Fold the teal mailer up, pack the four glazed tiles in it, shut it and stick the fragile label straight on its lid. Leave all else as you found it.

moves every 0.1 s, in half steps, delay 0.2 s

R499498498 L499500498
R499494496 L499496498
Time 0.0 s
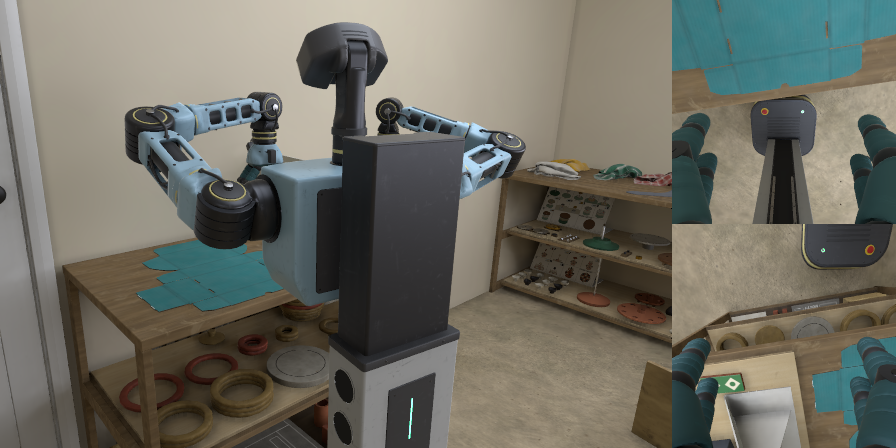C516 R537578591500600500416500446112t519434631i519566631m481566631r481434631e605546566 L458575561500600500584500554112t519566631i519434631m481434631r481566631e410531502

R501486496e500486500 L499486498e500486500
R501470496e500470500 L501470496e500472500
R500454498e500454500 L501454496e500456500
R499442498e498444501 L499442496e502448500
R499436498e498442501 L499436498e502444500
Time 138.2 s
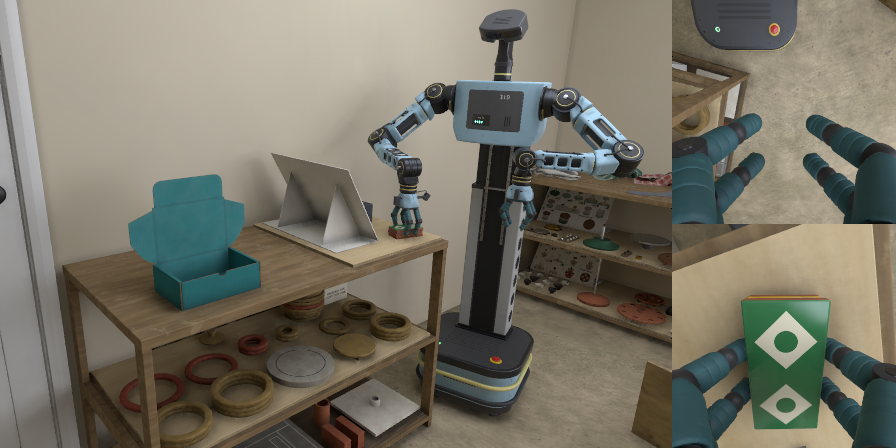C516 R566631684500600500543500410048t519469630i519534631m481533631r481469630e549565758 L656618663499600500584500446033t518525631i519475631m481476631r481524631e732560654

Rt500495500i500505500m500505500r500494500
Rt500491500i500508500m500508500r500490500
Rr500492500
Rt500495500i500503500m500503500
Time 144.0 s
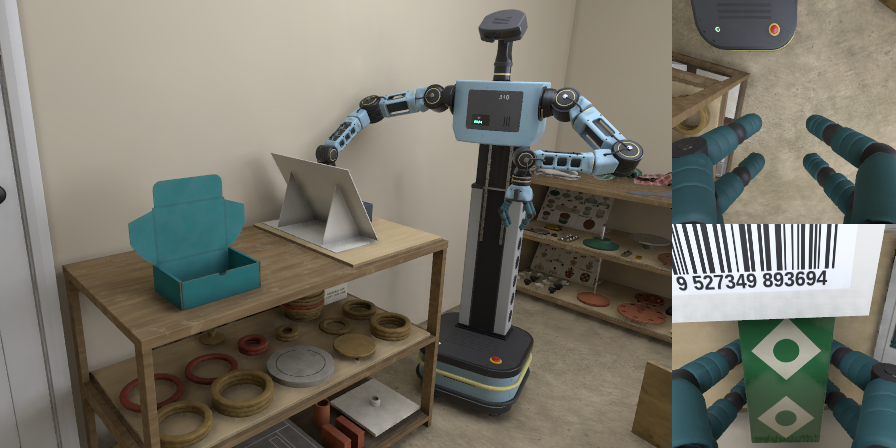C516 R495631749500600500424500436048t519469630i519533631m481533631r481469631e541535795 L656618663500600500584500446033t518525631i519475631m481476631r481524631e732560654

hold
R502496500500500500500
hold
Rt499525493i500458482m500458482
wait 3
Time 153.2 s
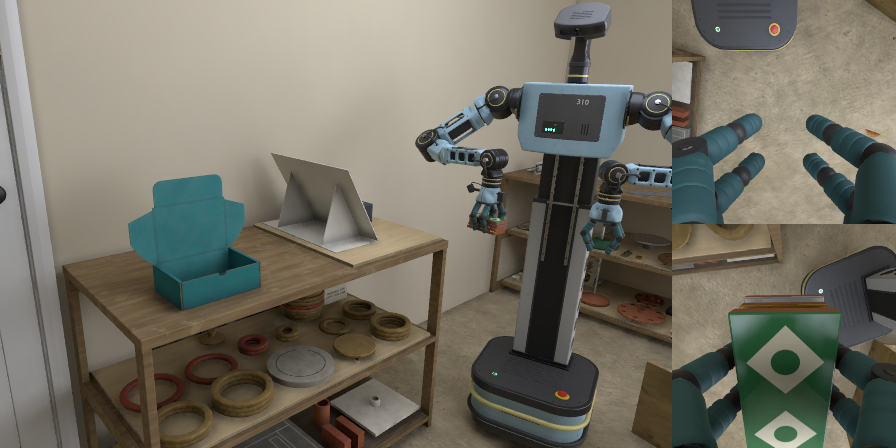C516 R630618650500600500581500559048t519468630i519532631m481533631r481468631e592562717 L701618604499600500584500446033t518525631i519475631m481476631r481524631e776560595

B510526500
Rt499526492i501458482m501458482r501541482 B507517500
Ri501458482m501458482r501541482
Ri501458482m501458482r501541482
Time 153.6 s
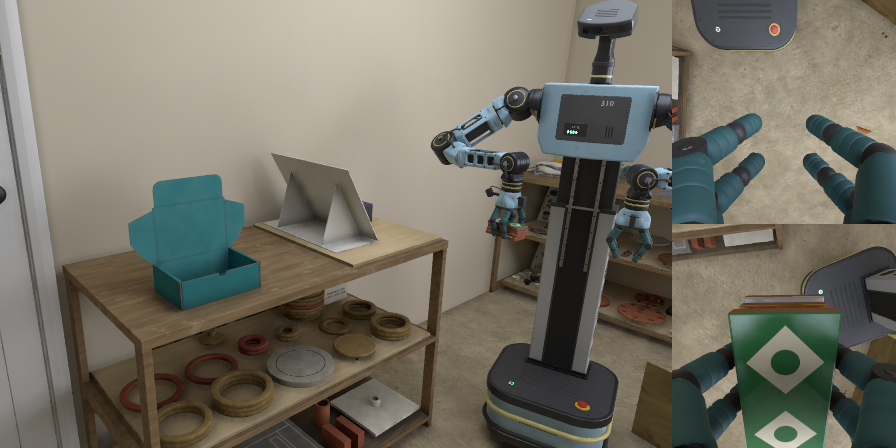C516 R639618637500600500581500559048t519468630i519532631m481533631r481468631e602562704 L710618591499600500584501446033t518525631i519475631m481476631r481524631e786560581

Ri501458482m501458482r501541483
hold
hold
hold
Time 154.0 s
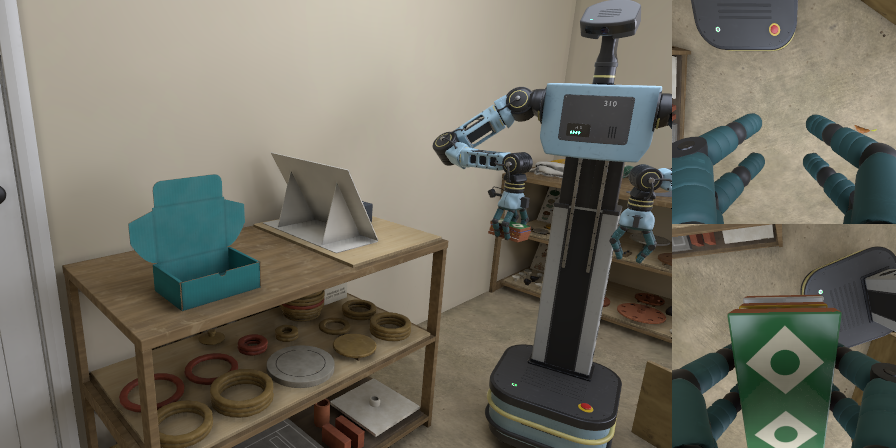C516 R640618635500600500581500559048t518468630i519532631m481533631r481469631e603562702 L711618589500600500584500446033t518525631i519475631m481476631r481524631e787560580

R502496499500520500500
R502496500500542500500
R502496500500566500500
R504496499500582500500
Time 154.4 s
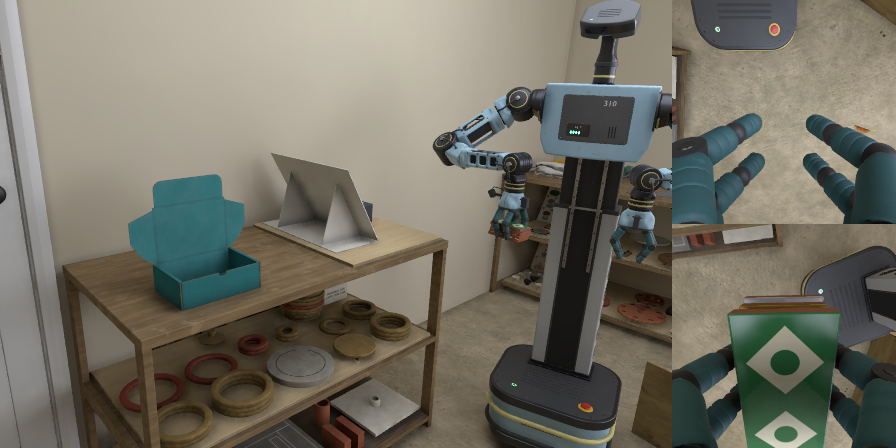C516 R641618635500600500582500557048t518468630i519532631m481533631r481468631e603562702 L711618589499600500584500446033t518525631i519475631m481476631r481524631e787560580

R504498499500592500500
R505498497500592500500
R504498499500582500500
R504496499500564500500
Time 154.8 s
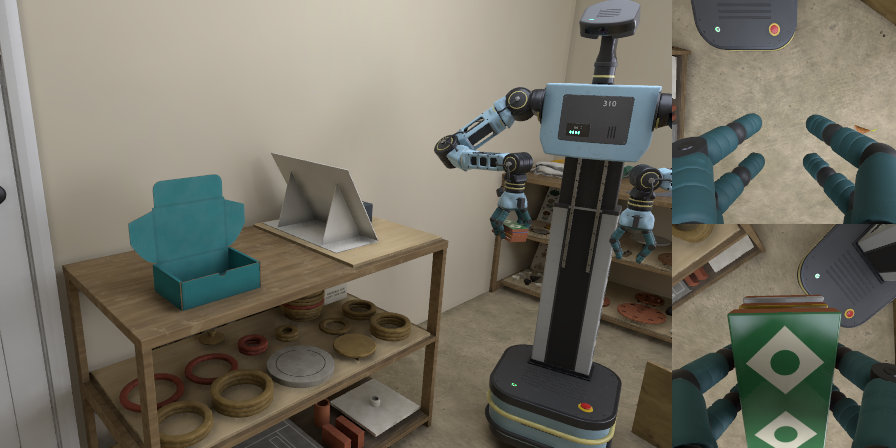C516 R641618634500600500599500516048t518468630i519532631m481533631r481468631e606565702 L711618589500600500584500446033t518525631i519475631m481476631r481524631e787560580

R502496500500540502500
hold
hold
R502496500500500500500
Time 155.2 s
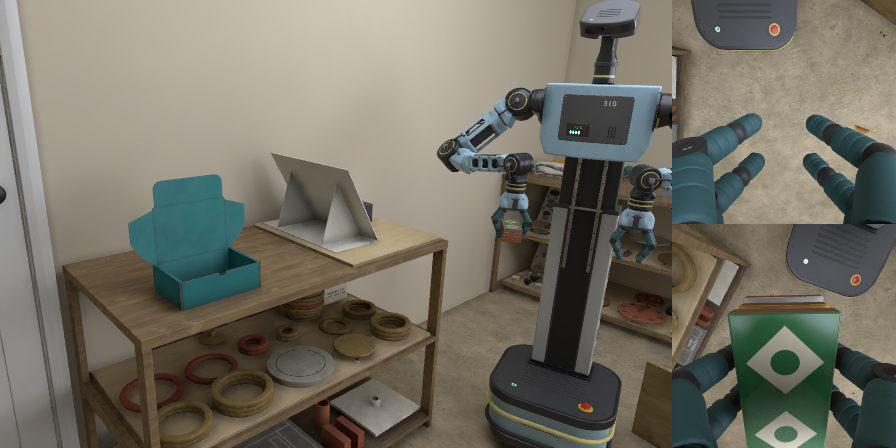C516 R641618634500600500597500474048t518468630i519532631m481533631r481468631e608568703 L711618589500600500584500446033t518525631i519475631m481476631r481524631e787560580

hold
hold
B501501499
B504503496
B507505493
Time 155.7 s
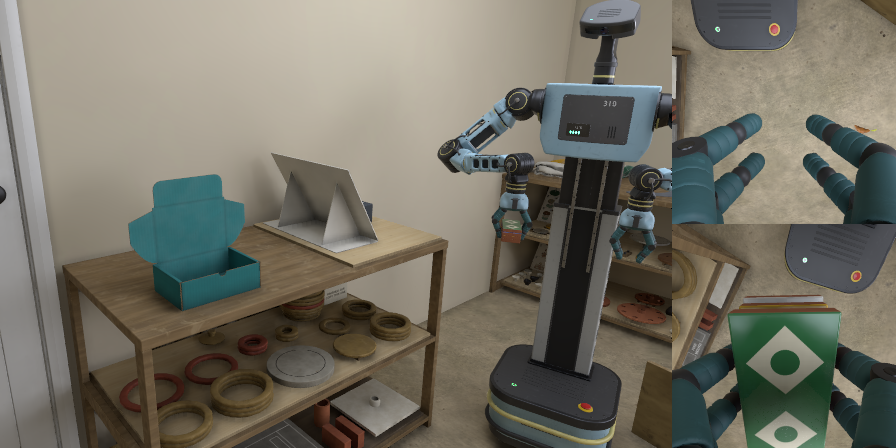C516 R641618634500600500596500472048t518468630i519532631m481533631r481469631e609568703 L711618589500600500584500446033t518525631i519475631m481476631r481524631e787560580

B511508490
B514510487
B516512484
B519514482
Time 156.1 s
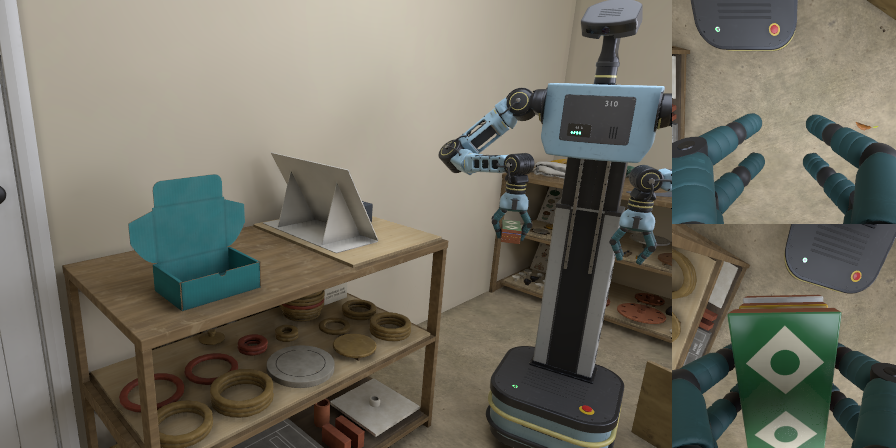C516 R641618631500600500595500470048t518468630i519532631m481533631r481469631e609568701 L709618585500600500583500444033t518525631i519475631m481476631r481524631e786560575

B522516479
B525518476
R500496500 B528520473
B531522471
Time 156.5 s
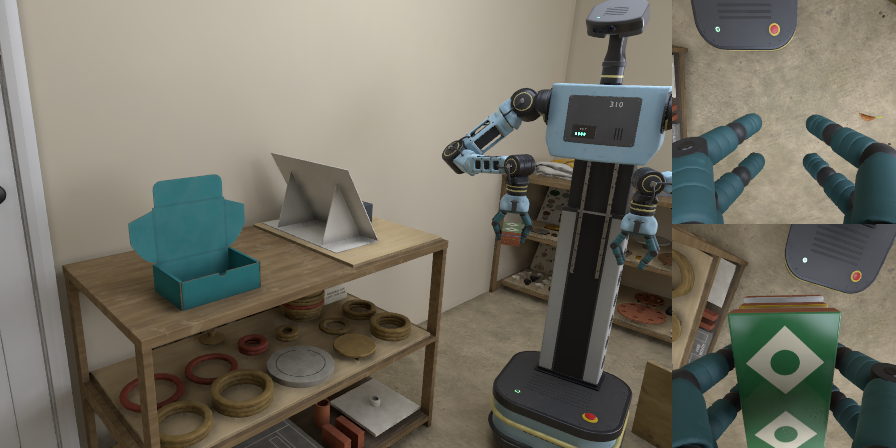C516 R639618625500600500593500464048t518468630i519532631m481533631r481469631e611568697 L705618575499600500579500439033t518525631i519475631m481476631r481524631e781560561

B534524469
B536526466
B538527463
B541529461
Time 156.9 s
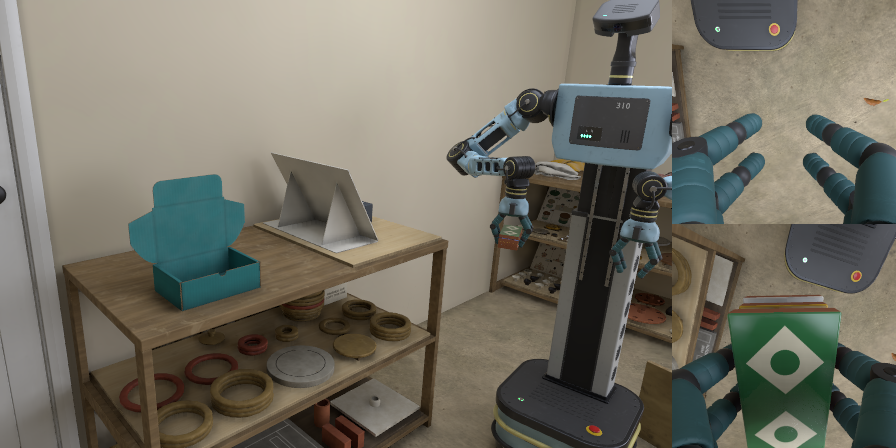C516 R635618616500600500590500456048t518468630i519532631m481533631r481469631e614568690 L697618559499600500574500432033t518525631i519475631m481476631r481524631e771560540

B544531459
B546532457
B548533455
B550534453
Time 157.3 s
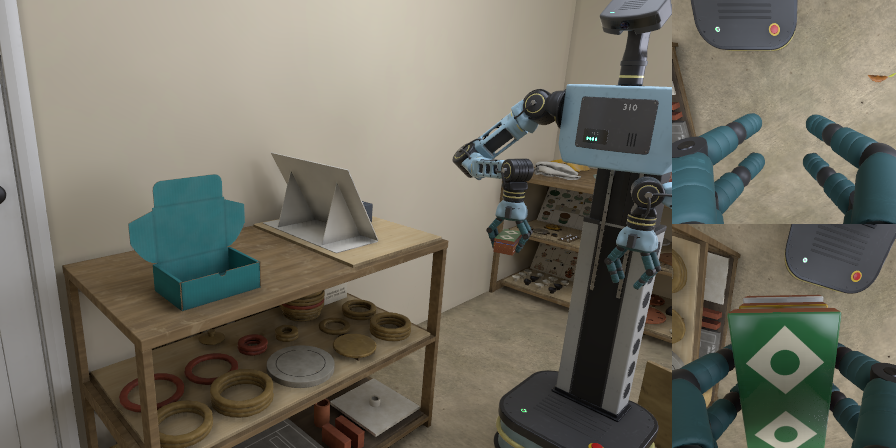C516 R629618604500600500584500446048t518468630i519532631m481533631r481468631e617568680 L684618541499600500565500424033t518525631i519475631m481476631r481524631e756560514

B552536452
B554537450
B555538448
B557539447
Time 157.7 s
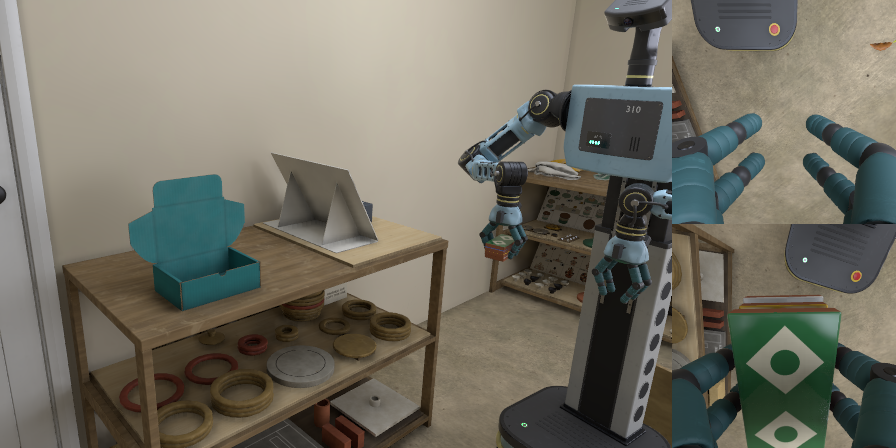C516 R622618592500600500577500436048t518468630i519532631m481533631r481468631e619568668 L668618523499600500555500417033t518525631i519475631m481476631r481524631e734560484

B558540446
B560540444
B561541443
B562542442
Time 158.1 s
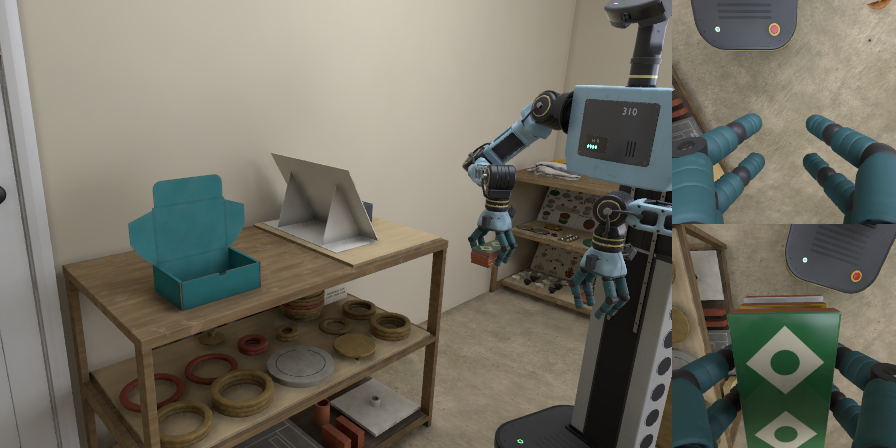C516 R608618577500600500564500423048t518468630i519532631m481533631r481468631e619568654 L641618501499600500539500408033t518525631i519475631m481476631r481524631e703560454

B562542442
B563543441
B564543441
B564543441
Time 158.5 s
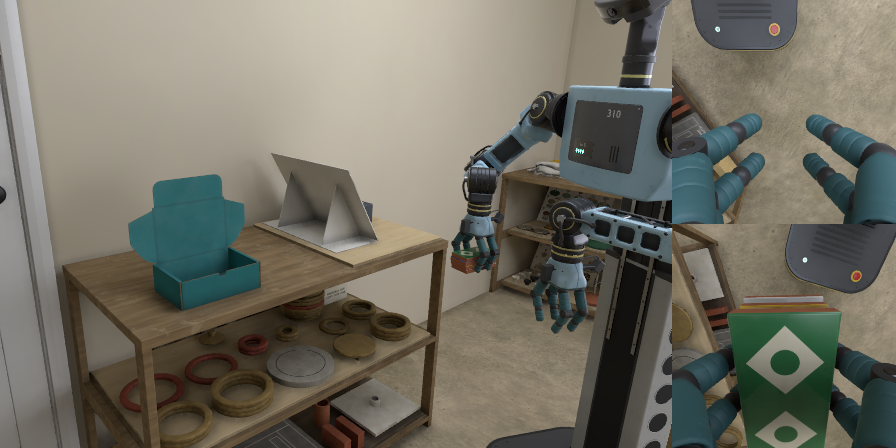C516 R593618565500600500550500413048t518468630i519532631m481533631r481468631e617568640 L612618484499600500523500403033t518525631i519475631m481476631r481524631e665560428

B564543440
B564543440
B564543440
B564543441
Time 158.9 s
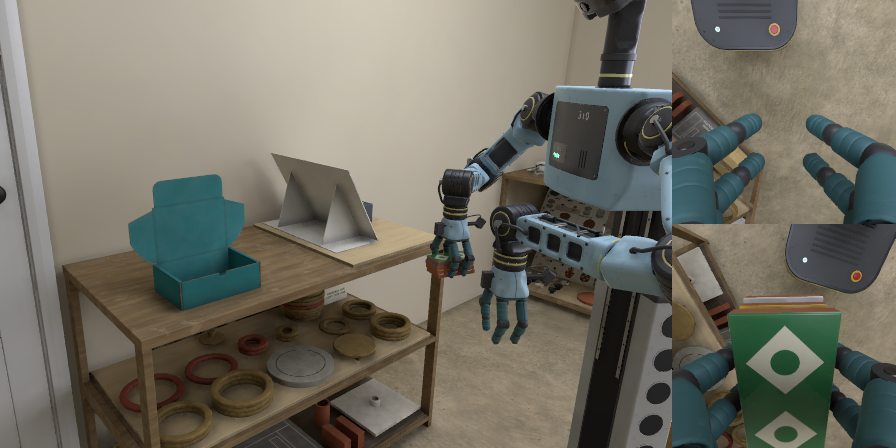C516 R575618556500600500533500406048t518468630i519532631m481533631r481468631e612568625 L579618473499600500505500400033t518525631i519475631m481476631r481524631e622560408

B563543441
B562543442
B562542442
B561541443
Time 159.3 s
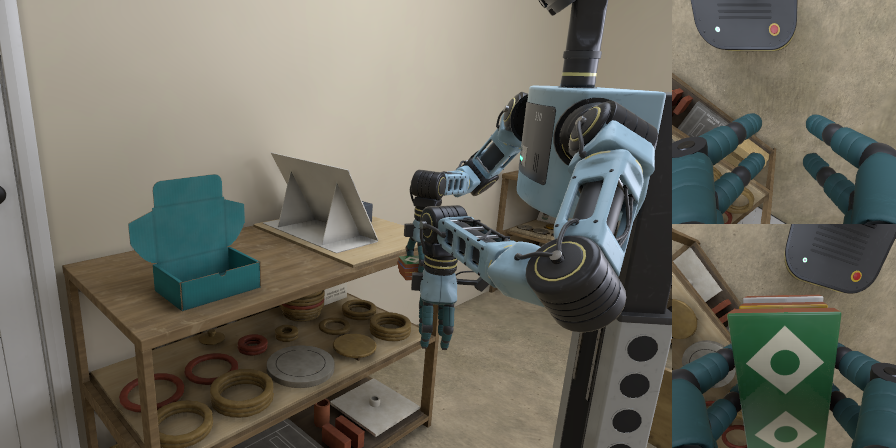C516 R558618551500600500518500402048t518468630i519532631m481533631r481468631e605568611 L550618468500600500490500401033t518525631i519475631m481476631r481524631e576560396

B560541444
B559540446
B557539447
B556538448
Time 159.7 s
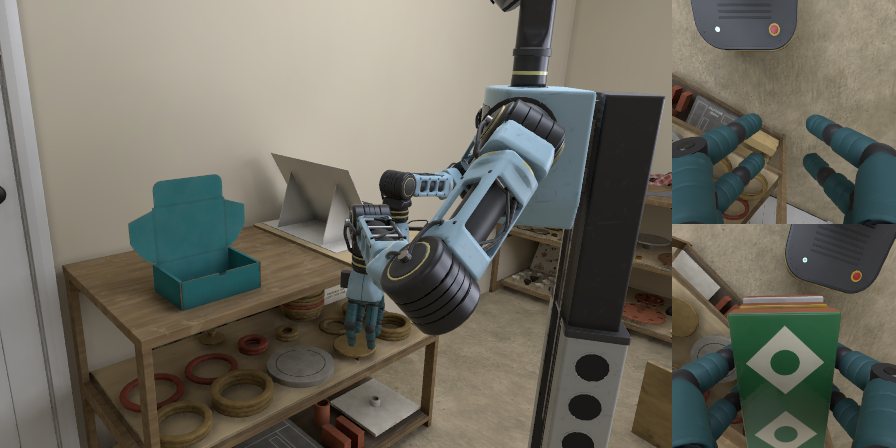C516 R539618548500600500501500400048t518468630i519532631m481533631r481468631e595568600 L517618468500600500473500404033t518525631i519475631m481476631r481524631e530560393

B554537449
B552536451
B550535453
B549534454
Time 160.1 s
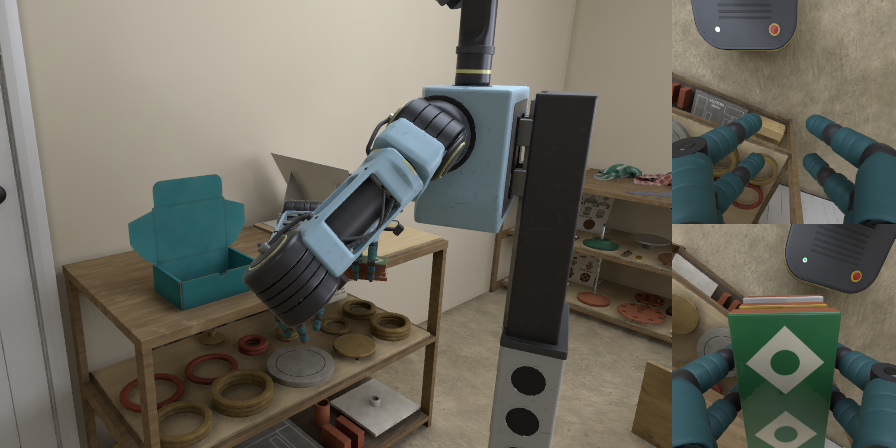C516 R519618549500600500484500401048t518468630i519532631m481533631r481468631e585568591 L483618473500600501457500410033t518525631i519475631m481476631r481524631e488560396

B547532456
B544531459
B541529461
B539527463
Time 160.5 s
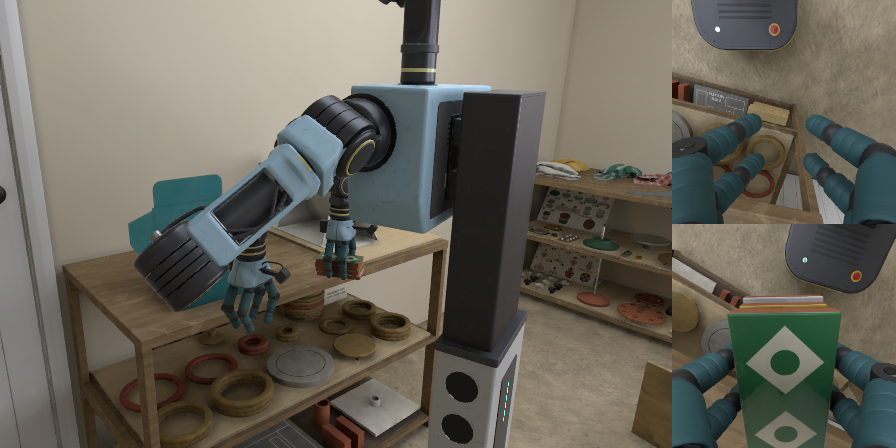C516 R504618551500600500471500404048t518468630i519532631m481533631r481468631e575568584 L458618482500600501445500417033t518525631i519475631m481476631r481524631e452560405

B537526465
B534525468
B531523470
B529520473
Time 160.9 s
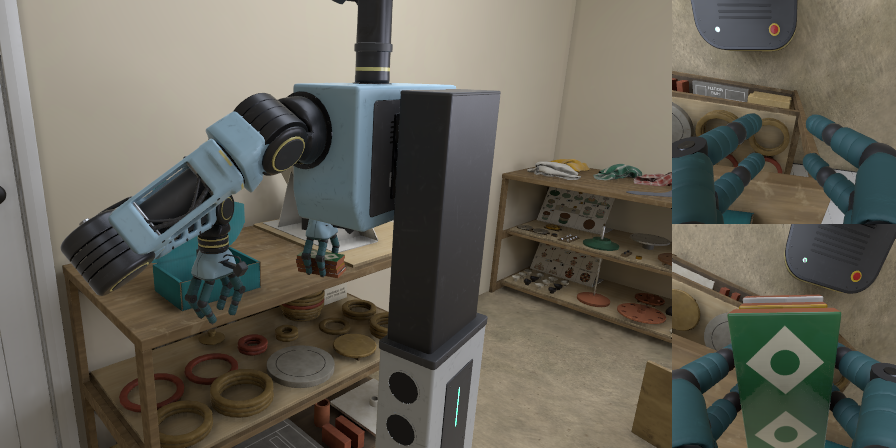C516 R493618555500600500461500408048t518468630i519532631m481533631r481468631e566568580 L440618491500600500436500423033t518525631i519475631m481476631r481524631e424560415

B526518475
B523517478
B520515481
Rt501525493i500458481 B517512484
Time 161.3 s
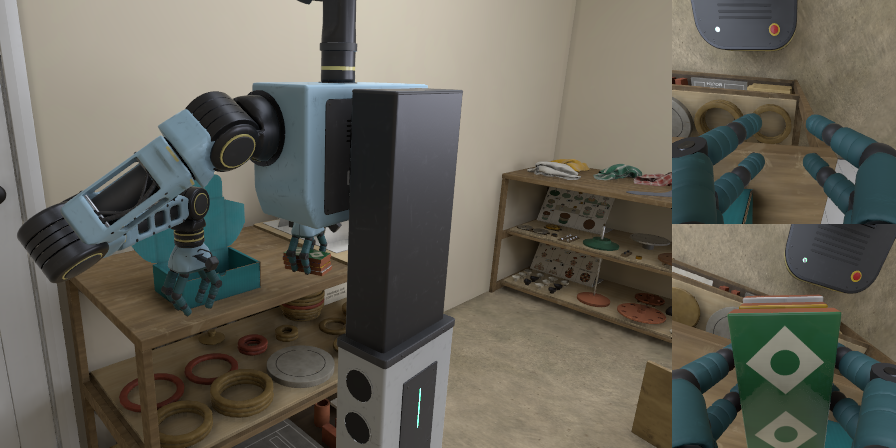C516 R485618559500600500453500412048t518468630i519532631m481533631r481468631e559568577 L427618499500600501430500428033t518525631i519475631m481476631r481524631e404560425

B514510487
B511508489
B508506492
B505504495
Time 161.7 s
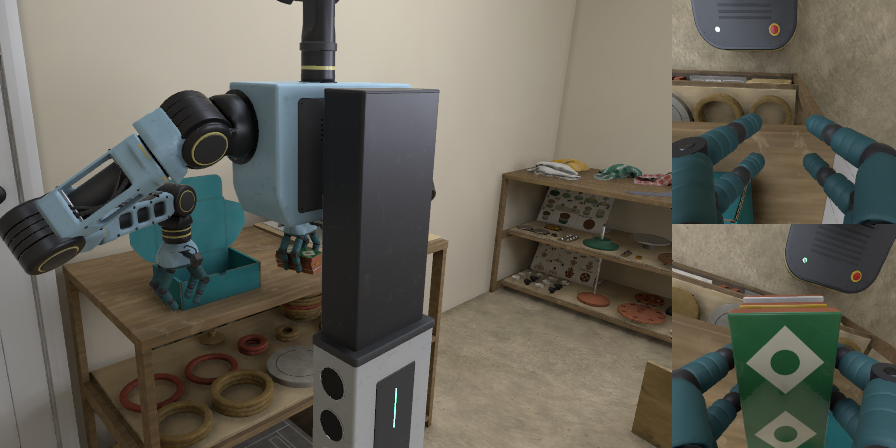C516 R480618561500600500449500414048t519468630i519532631m481533631r481468631e555568576 L419618504500600501427500432033t518525631i519475631m481476631r481524631e393560432

hold
hold
hold
hold
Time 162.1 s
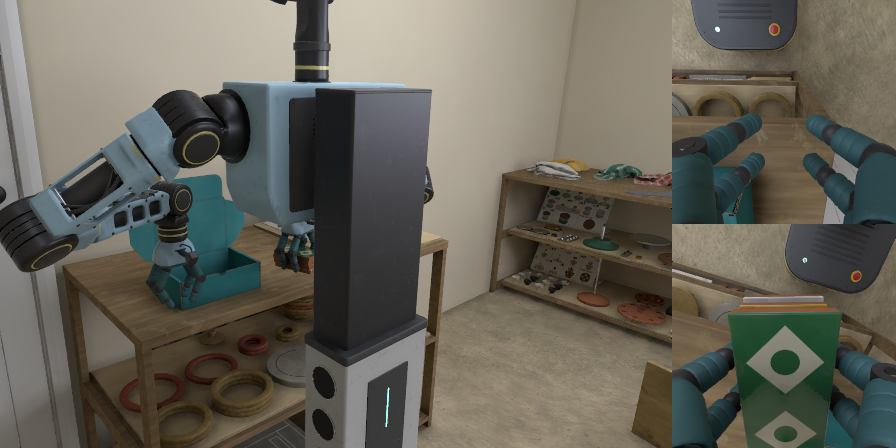C516 R479618561500600500448500414048t519468630i519532631m481533631r481468631e554568575 L417618505500600501426500433033t518525631i519475631m481476631r481524631e389560434

hold
hold
Re498490510
Re494474527
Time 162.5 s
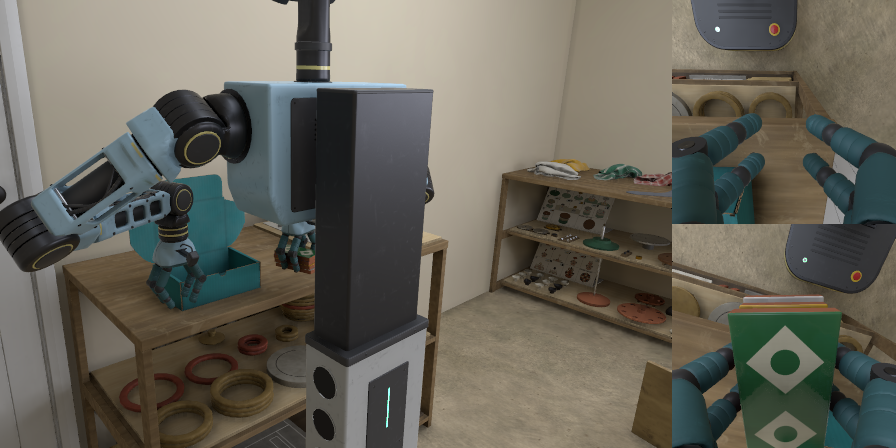C516 R479618562500600500448500414048t519468630i519532631m481533631r481468631e554568575 L417618505500600501426500433033t518525631i519475631m481476631r481524631e389560434

Re490458541
Re489452547
Re487448546
Re488458534
